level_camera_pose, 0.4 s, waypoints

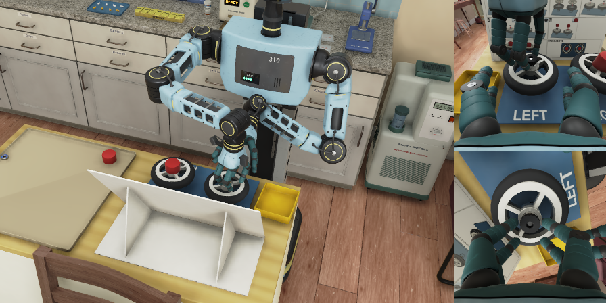R 54 1011 1062, 0 100 0, 68 0 74, 35, tips 19 -26 131, 19 26 131, -19 25 131, -19 -25 131. L 65 1005 1144, -30 37 -88, -95 0 32, 112, tips 19 66 131, 19 -66 131, -19 -66 131, -19 66 131. Base. Camera 1112, 3 64 76, 100 -4 0
R514753516500600500568500574035t500500500i500500500m500500500r500500500 L516751536470537412405500532112t500500500i500500500m500500500r500500500 B500500500

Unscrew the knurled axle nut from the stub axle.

R509753514500600500598500480035
